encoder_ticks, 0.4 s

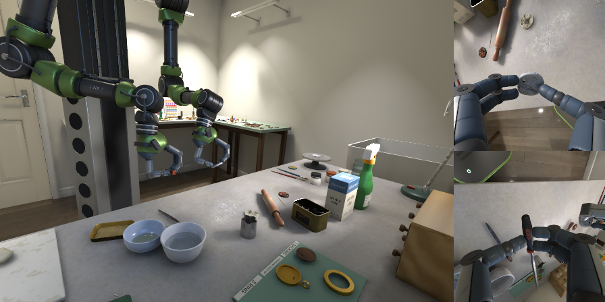R joints -18 -32 113 -13 -83 -37, 295 -143 112, 38 36 -85, 40 77 50, 6, tips 0 -12 127, 12 12 130, -12 11 130. L joints -34 -9 97 23 -80 58, 398 -8 115, 48 -5 -87, -74 -55 -38, 29, tips 0 23 128, 12 -23 131, -12 -23 130. Torso joints 775. Base. Camera 642 -701 360, -28 93 -25, 95 30 5
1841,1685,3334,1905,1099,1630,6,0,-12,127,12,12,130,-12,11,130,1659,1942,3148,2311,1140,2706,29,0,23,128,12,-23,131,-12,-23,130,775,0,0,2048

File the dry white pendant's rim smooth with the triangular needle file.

1909,1665,3348,2188,1137,1811,0,0,-3,122,12,3,126,-12,4,126,1737,1893,3233,2199,1129,2279,14,0,12,123,12,-13,127,-12,-13,126,775,0,0,2048
